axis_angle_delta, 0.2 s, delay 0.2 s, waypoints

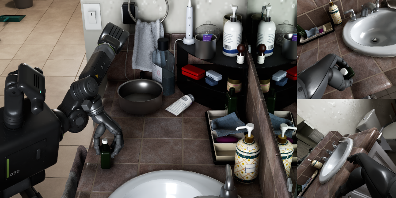R 458 -108 56, 10 98 -16, 98 -12 -13, 96, tips 15 -12 123, 21 106 124, 4 106 125, -13 107 122, -28 104 102. L 357 193 58, 9 -36 -93, -64 -74 22, 30, tips 15 -23 124, 21 -69 126, 4 -68 125, -13 -66 122, -27 -65 110. Camera 1418 -524 1002, -66 56 -51, 66 75 -3

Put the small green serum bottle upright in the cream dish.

right position: 0.0 0.0 0.0; rotation: 0.14 -0.99 -0.03 0.9
left position: 0.0 0.0 1.5; rotation: 0.25 -0.86 0.45 0.3; gripper: 1.6; thumb: 0.1 -2.1 -0.5; index: 0.0 1.2 -0.3; middle: 0.0 0.4 -0.2; ring: 0.0 0.4 -0.1; little: 0.0 0.0 0.0
